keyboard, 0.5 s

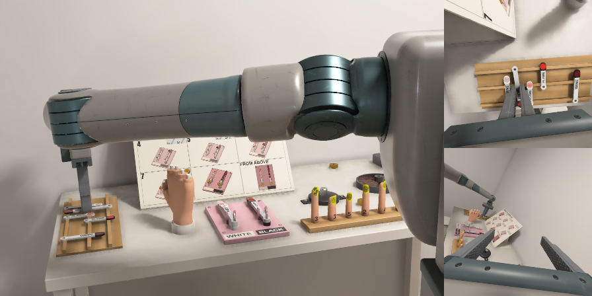R 517 156 1238, -90 7 44, 38 -40 84, 128. L -361 467 1238, 0 100 0, 30 0 -95, 11. Camera 498, -1 26 97, 100 4 0

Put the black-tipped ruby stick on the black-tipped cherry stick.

L> r28 x11
